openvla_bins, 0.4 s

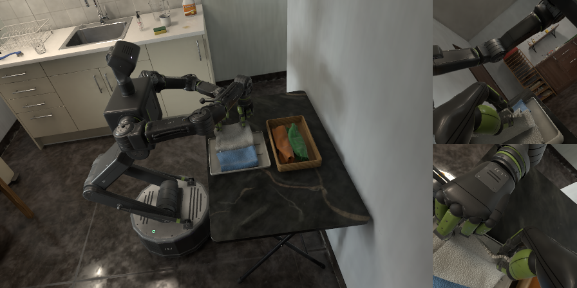R 135 -97 1497, 11 99 12, 8 -13 99, 1, tips 15 36 125, 24 52 126, 6 53 127, -10 43 56, -22 42 51. L 16 -77 1508, 9 99 -8, 11 7 99, 2, tips 15 -36 126, 24 -52 126, 8 -53 127, -10 -43 56, -22 -41 51. Base. Camera 1029, -15 -73 -66

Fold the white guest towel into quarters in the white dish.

123 124 104 128 128 128 0 128 128 128 128 128 128 128 128 128 128 128 128 128 128 128 123 126 106 128 128 128 0 128 128 128 128 128 128 128 128 128 128 128 128 128 128 128 128 128 128
